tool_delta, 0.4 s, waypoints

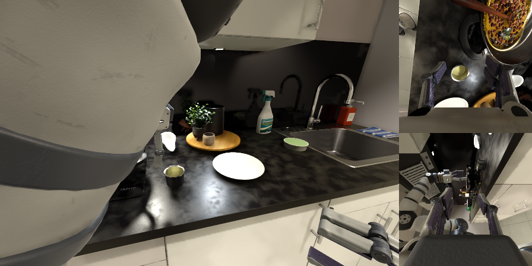R 176 215 147, -74 0 67, 0 100 0, 54. L -136 201 402, -20 96 21, -54 -29 79, 82. Camera 345, 0 34 94, 100 0 0

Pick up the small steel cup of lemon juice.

R500500500 L466488504475520542510
